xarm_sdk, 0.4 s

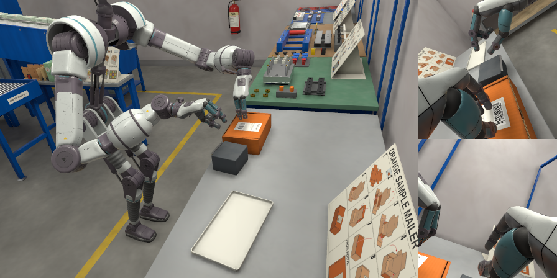R 693 -211 981, 74 5 -67, 67 -18 72, 11, tips 22 36 153, 23 81 155, 9 54 93. L 739 -25 933, 7 0 -100, -19 98 -2, 25, tips 22 -35 153, 29 -81 154, 6 -81 154. Base. Camera 1089 -1250 1565, -34 79 -51, 93 34 -10
right.set_servo_cartesian([693.2, -210.8, 980.6, 132.7, -9.6, 85.4])
right.set_gripper_position(82)
right.move_thumb(21.7, 35.8, 152.9)
right.move_index(23.0, 81.2, 154.5)
right.move_middle(8.9, 54.1, 92.8)
left.set_servo_cartesian([739.0, -24.8, 932.6, -179.0, 4.0, -169.2])
left.set_gripper_position(179)
left.move_thumb(21.6, -35.1, 153.1)
left.move_index(29.4, -80.7, 154.4)
left.move_middle(5.8, -80.5, 154.5)
base.move(0.0, 0.0, 0.0)

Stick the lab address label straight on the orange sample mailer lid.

right.set_servo_cartesian([693.4, -227.3, 986.3, 132.7, -9.6, 85.4])
right.set_gripper_position(143)
right.move_thumb(20.7, 28.8, 152.9)
right.move_index(22.0, 87.2, 154.5)
right.move_middle(8.9, 54.0, 92.7)
left.set_servo_cartesian([739.4, 9.8, 943.2, -179.0, 3.9, -169.2])
left.set_gripper_position(246)
left.move_thumb(21.6, -29.1, 153.1)
left.move_index(29.4, -86.7, 154.4)
left.move_middle(5.8, -86.5, 154.5)
